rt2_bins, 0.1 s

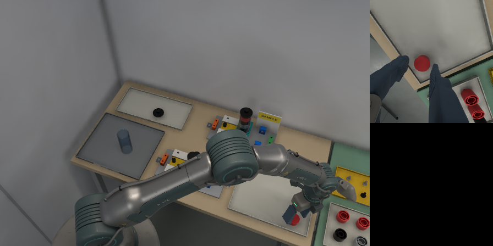R 500 -459 49, 0 1 -100, 83 -56 -1, 50. Base. Camera -148 -421 1261, 50 35 -79, 55 -84 -2

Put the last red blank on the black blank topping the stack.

0 128 128 123 128 128 128 113 128 128 128
